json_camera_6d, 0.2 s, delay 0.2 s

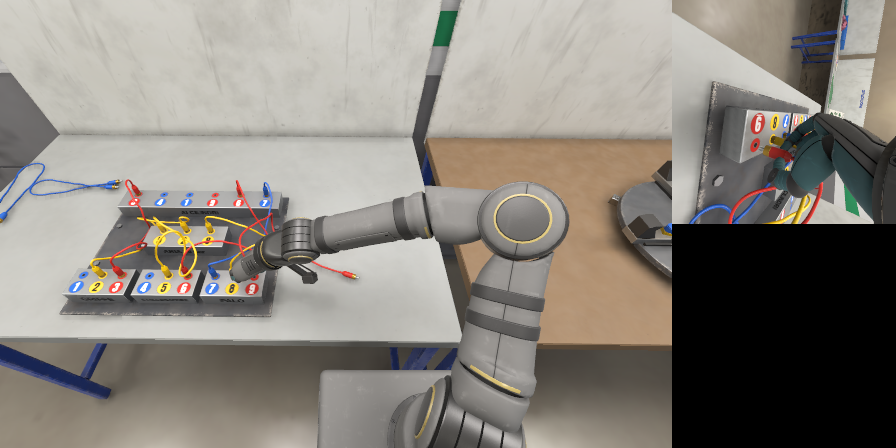R -189 92 667, -24 3 97, -86 45 -23, 4, tips 14 27 90, 15 48 92, 5 38 53. Base. Head 0 50. Camera 652, 0 -64 -77
{"arm": {"position": [-0.189, 0.092, 0.667], "rotation": [0.441, 0.893, 0.084, -0.865, 0.449, -0.226], "gripper": 0.004, "thumb": [0.014, 0.027, 0.090], "index": [0.015, 0.048, 0.092], "middle": [0.005, 0.038, 0.053]}, "base": [0.000, 0.000, 0.000], "head": [0.001, 0.873]}

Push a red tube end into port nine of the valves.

{"arm": {"position": [-0.189, 0.096, 0.671], "rotation": [0.357, 0.922, 0.153, -0.874, 0.387, -0.295], "gripper": 0.000, "thumb": [0.015, 0.033, 0.088], "index": [0.016, 0.042, 0.089], "middle": [0.005, 0.038, 0.053]}, "base": [0.000, 0.000, 0.000], "head": [0.000, 0.873]}
